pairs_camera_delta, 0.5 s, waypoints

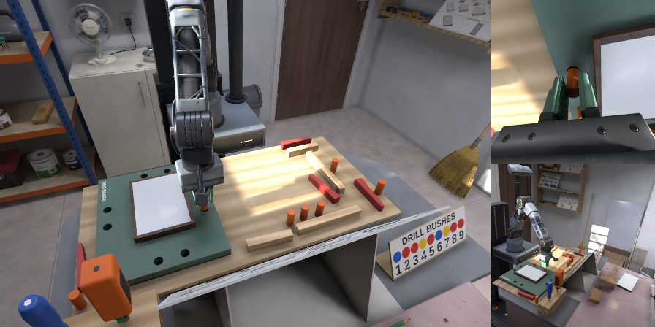R -102 78 676, -1 77 63, -94 21 -27, 18. Base. Camera 1420, 1 -78 -63

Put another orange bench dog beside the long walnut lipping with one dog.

position x=+0 y=+15 z=+13 rotation rx=-0.1 ry=+0.0 rz=+0.0 grip=-6 | base forward=+0 left=+0 turn_left=+0.0
